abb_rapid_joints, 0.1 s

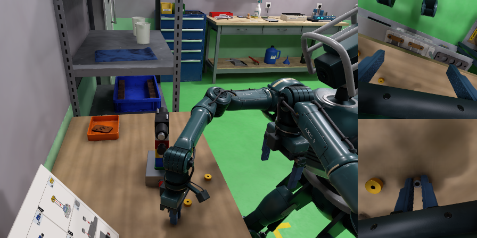R joints 99 -4 -110 50 -69 80 -89, 557 30 16, 0 0 -100, 64 77 0, 14. L joints 104 32 -68 124 118 -106 98, 290 94 188, 0 0 -100, 0 100 0, 110. Torso joints 252. Base. Camera 734 556 646, -28 -83 -48, -95 30 3
T_ROB_R: MoveAbsJ [99.1,-4.0,-110.4,50.2,-69.1,80.0,-89.2], vmax, fine, tool0;
T_ROB_R: g_MoveTo 14.5;
T_ROB_L: MoveAbsJ [104.5,32.3,-68.4,123.8,117.6,-106.4,97.9], vmax, fine, tool0;
T_ROB_L: g_MoveTo 110.0;
Set_torso [252.0];
Set_base [0.0,0.0,0.0];

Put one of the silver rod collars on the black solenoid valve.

T_ROB_R: g_MoveTo 0.0;
